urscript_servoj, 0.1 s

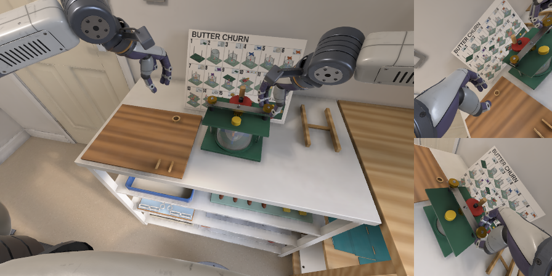R joints 118 36 -116 109 80 -48 51, 555 -76 180, 0 -1 -100, 88 48 -1, 31, tips 15 24 124, 24 70 125, 6 70 125, -10 40 66, -22 40 59. L joints 102 65 -87 115 81 -70 35, 531 240 231, 0 0 -100, -95 32 0, 30, tips 15 -24 124, 24 -69 125, 6 -70 126, -10 -40 66, -21 -39 59. Torso joints 645. Base. Head 12 51. Camera 124 16 532, 62 13 -77, 21 -98 0
servoj([2.0636, 0.6330, -2.0301, 1.9076, 1.4011, -0.8408, 0.8850]) # right
rq_move(172) # right
set_thumb([0.015, 0.024, 0.124]) # right
set_index([0.024, 0.070, 0.125]) # right
set_middle([0.006, 0.070, 0.125]) # right
set_ring([-0.010, 0.040, 0.066]) # right
set_little([-0.022, 0.040, 0.059]) # right
servoj([1.7885, 1.1270, -1.5111, 2.0156, 1.4079, -1.2224, 0.6182]) # left
rq_move(174) # left
set_thumb([0.015, -0.024, 0.124]) # left
set_index([0.024, -0.069, 0.125]) # left
set_middle([0.006, -0.070, 0.126]) # left
set_ring([-0.010, -0.040, 0.066]) # left
set_little([-0.021, -0.039, 0.059]) # left
set_torso([0.645])
set_base([0.000, 0.000, 0.0000])
set_head([0.2084, 0.8824])

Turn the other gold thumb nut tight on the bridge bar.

servoj([1.9642, 0.6944, -1.9361, 1.8108, 1.6956, -0.7685, 0.2395]) # right
rq_move(174) # right
set_middle([0.006, 0.069, 0.125]) # right
set_ring([-0.010, 0.040, 0.065]) # right
set_little([-0.021, 0.039, 0.060]) # right
servoj([1.7885, 1.1260, -1.5114, 2.0144, 1.4076, -1.2226, 0.6178]) # left
rq_move(173) # left
set_thumb([0.015, -0.025, 0.124]) # left
set_index([0.024, -0.070, 0.125]) # left
set_middle([0.006, -0.070, 0.125]) # left
set_ring([-0.009, -0.040, 0.065]) # left
set_base([0.000, 0.000, 0.0001])
